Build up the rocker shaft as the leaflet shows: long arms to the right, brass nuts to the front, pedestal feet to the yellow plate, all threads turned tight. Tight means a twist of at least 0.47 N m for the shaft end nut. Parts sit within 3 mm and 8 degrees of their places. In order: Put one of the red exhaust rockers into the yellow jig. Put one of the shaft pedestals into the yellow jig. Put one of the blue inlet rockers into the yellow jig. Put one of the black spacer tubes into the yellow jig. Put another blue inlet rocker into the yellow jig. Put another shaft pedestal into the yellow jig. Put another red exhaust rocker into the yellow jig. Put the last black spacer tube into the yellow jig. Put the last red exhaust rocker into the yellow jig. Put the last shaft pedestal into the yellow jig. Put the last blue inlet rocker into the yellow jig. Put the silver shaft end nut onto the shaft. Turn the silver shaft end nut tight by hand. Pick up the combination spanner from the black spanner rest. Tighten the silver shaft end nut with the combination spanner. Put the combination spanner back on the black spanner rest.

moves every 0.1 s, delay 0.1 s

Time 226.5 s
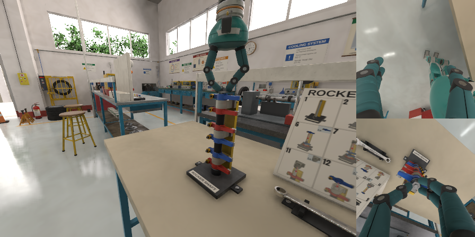C515 R528497336499600500414499551010t500485646i512513647m488512647e571449276 L408481272499600500600501508126t500575645i512426647m488426647e362441216 E505515

R500500501500553500500
R500500501500553500500
R500500501500553500500e499496499
R500500501500553500500
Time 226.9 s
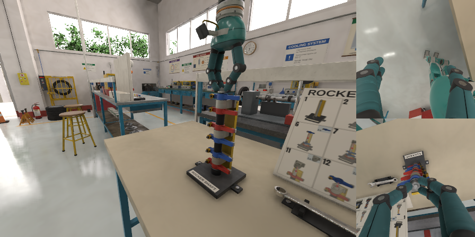C515 R528497336499600500476500597010t500485646i512513647m488512647e571447276 L407481272499600500600501508126t500575645i512426647m488426647e362441216 E505515

R500500501500553500500
R500500501500553500500e499495499
R500500501500553500500
R500500501500553500500
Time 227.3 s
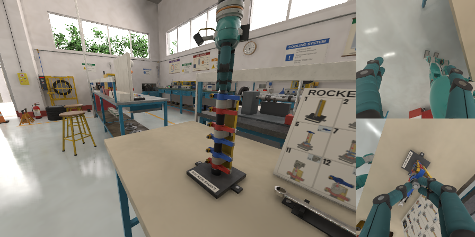C515 R528497336499600499553501585010t500485646i512513647m488512647e571445276 L407480272499600500600501508126t500575645i512426647m488426647e362441216 E505515

R500500501500553500500e499495498
R500500501501553500500
R500500501501553500500
R501500501500552500500e498495498
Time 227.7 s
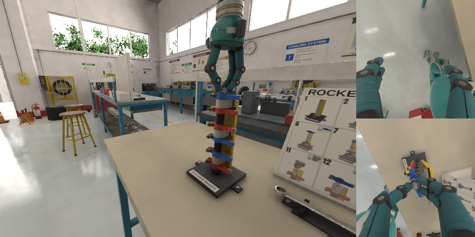C515 R528497336499600500598501522010t500485646i512513647m488512647e570443275 L407480272499600500600501508126t500575645i512426647m488426647e362441216 E505515

R501500501500553500500
R501500501500549500500
R501500501500530501500
R501500501500511500500
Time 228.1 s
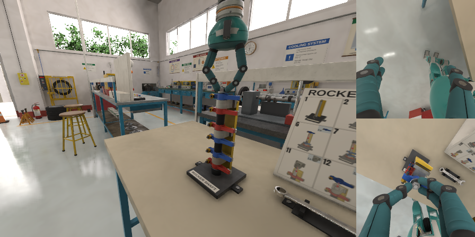C515 R528497336499600500590501457011t500485646i512513647m488512647e570442275 L408481272500600500600500508126t500575645i512426647m488426647e362441216 E505515

hold
hold
R501500501501500500500t500506498i500496499m500495498
Rt500502499i500499499m500498499
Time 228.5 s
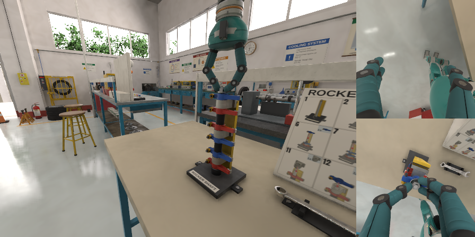C515 R528497336499600499585501448011t500485646i512513647m488513647e570442275 L408481272500600500600501508126t500575645i512426647m488426647e362441216 E505515

Rt500499500i500501500m500501500
Rt500498500i500502500m500502500
Rt500497500i500504500m500504500
Rt500497500i500504500m500504500
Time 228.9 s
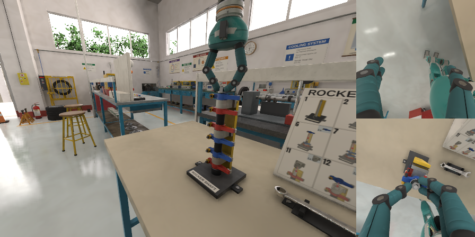C515 R528497336499600500585501447014t500483646i512514647m488514647e570442274 L407481272500600500600501508126t500575645i512426647m488426647e362441216 E505515

Rt500497500
Rt500499500i500502500m500503500
R500501500499496500500
R500501500499478500500m500501500
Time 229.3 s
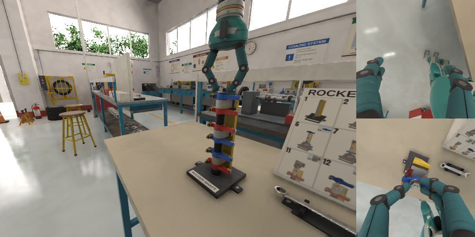C515 R528497336499600500585501448020t500480646i512517647m488517647e570442274 L407481272499600500600501508126t500575645i512426647m488426647e362441216 E505515

R500500500500458500500e501501500
R500499500501448500500
R500499500500447500500
R500500499500447500500
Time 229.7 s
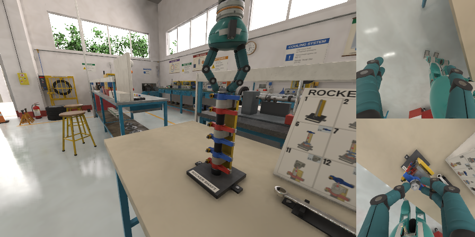C515 R528497336499600500600501508021t500480646i512518647m488518647e570443275 L408481272499600500600501508126t500575645i512426647m488426647e362441216 E505515

R500500500500447500500e501503500
R501500500500446500500
R500500500500446500500
R500501500500447500500
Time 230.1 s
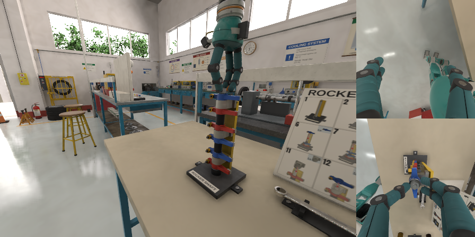C515 R529497336498600500563501577021t500480646i512518647m488518647e571446275 L407481272499600500600501508126t500575645i512426647m488426647e362441216 E505515

R500500500500447500500e500502501
R500500500500446500500
R500500500500446500500
R500501500500447500500
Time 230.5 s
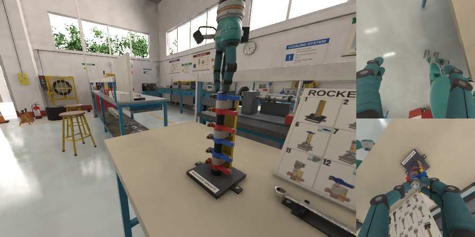C515 R529497336498600500498500600021t500480646i512518647m488518647e571447275 L408481272500600500600501508126t500575645i512426647m488426647e362441216 E505515

R500500500500447500500e500501501
R500500500500447499500
R500499500500446500500
R499500500500446500500
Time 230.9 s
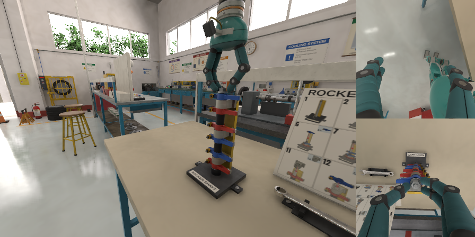C515 R529497336499600500420499561021t500480646i512518647m488518647e571449276 L407481272499600500600501508126t500575645i512426647m488426647e362441216 E505515

R500500500500446500500e501501500
R500500500500447500500
R500500500500447500500
R500500500500447500500
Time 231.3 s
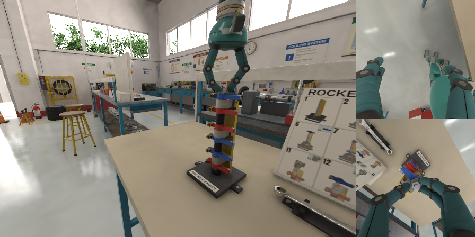C515 R529497336498600500401498484021t500480646i512518647m488518647e572450277 L407480272499600500600501508126t500575645i512426647m488426647e362441216 E505515

R500500500500447500500e500501500
R500500500500447500500
R500500500501446500500
R500501500500447500500
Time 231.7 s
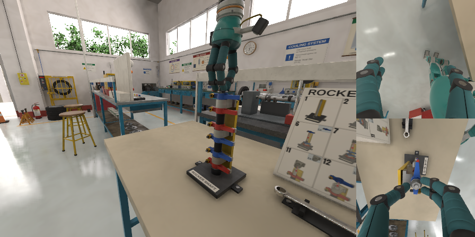C515 R529497336499600500443499418021t500480646i512518647m488518647e572451277 L407480272499600500600501508126t500575645i512426647m488426647e362441216 E505515

R500500500500450500500e499500500
R500500500500469500500
R500499500500489500500
R500500500500498500500
